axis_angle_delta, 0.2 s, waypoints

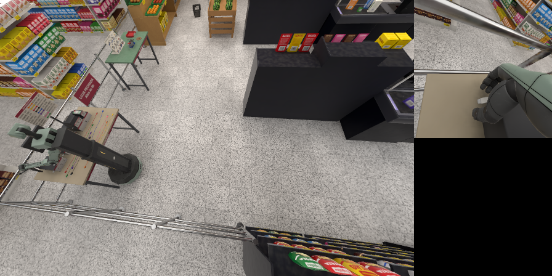R 777 58 44, -8 19 -98, 60 -77 -20, 55, tips 20 19 149, 27 93 150, 5 93 150, -16 94 146. Base. Camera -1647 871 1871, 0 -44 -90, -99 15 -7

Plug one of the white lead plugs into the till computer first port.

position: -0.3 -0.2 -1.1; rotation: 0.66 -0.19 -0.72 1.3; gripper: 5.5; thumb: -0.1 0.0 0.0; index: 0.0 0.0 0.0; middle: 0.0 -0.1 0.0; ring: 0.0 0.0 0.0
base: 0.0 0.0 0.0
